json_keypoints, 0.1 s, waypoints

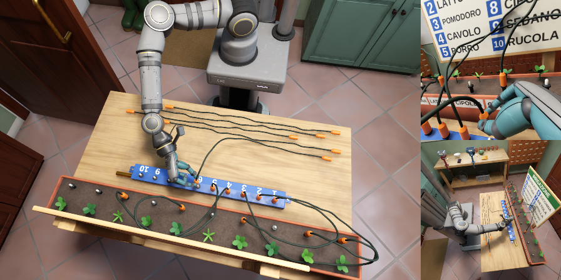R 578 -50 98, 10 81 -57, 99 -11 2, 3, tips 13 28 104, 13 50 106, 6 38 52. Base. Camera 780 77 892, -40 -12 -91, -20 98 -4
{"arm": {"points": [565.5, -147.7, 167.4, 566.0, -49.1, 98.1, 589.0, -51.5, 98.7], "thumb": [12.5, 28.3, 104.0], "index": [13.1, 49.8, 105.6], "middle": [5.5, 38.1, 52.2]}, "base": [0.0, 0.0, 0.000]}

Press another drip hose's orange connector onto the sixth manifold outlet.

{"arm": {"points": [564.3, -155.7, 144.1, 567.6, -49.2, 88.1, 587.5, -51.4, 88.7], "thumb": [14.4, 38.2, 101.1], "index": [14.1, 39.9, 102.4], "middle": [5.5, 38.1, 52.1]}, "base": [0.3, -1.0, 0.000]}
